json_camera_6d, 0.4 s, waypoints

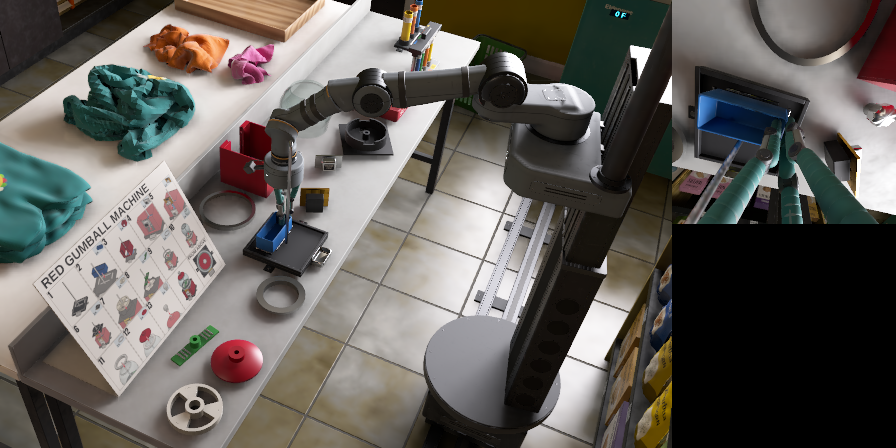R -140 -15 1951, -5 74 67, -58 -56 59, 7. Base. Camera 1362, 8 -73 -68
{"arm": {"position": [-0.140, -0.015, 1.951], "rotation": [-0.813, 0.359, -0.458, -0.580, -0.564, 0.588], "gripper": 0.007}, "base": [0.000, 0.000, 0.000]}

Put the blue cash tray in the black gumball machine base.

{"arm": {"position": [-0.140, -0.013, 1.952], "rotation": [-0.813, 0.359, -0.459, -0.581, -0.563, 0.588], "gripper": 0.000}, "base": [0.000, 0.000, 0.000]}
